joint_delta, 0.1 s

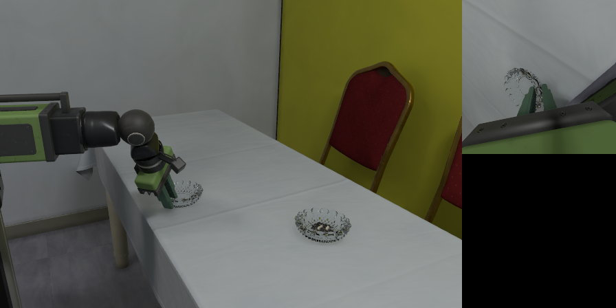R joints -74 32 27 -77 25, 111 618 780, -36 34 -87, 63 -60 -49, 17. Torso joints 503. Camera 1003 364 1246, -85 40 -35, 43 90 0

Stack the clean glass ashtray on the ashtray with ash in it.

R498501497499502484 T516
